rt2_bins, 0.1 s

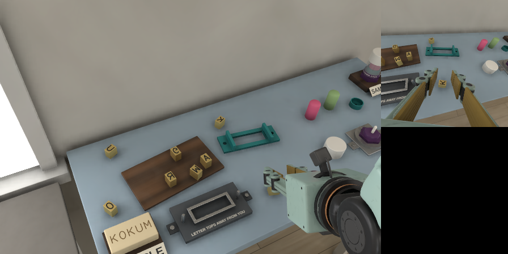R 642 270 83, 69 -23 -68, -32 -95 0, 42. Camera 336 671 717, 60 -32 -73, -45 -89 3

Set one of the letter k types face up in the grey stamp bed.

0 128 128 124 128 128 128 194
